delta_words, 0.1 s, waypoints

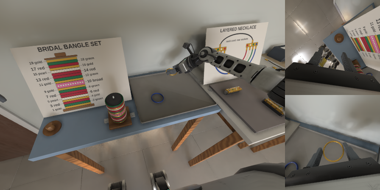R 178 387 549, -54 71 46, 65 0 76, 67. L -410 225 162, 0 100 0, 56 0 83, 60. Base. Head -11 48. Camera 452, 0 75 67, 100 0 0

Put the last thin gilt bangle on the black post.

R left 38 up 40 near 51 ccw 6 close 5 L right 0 B500500500 E497499
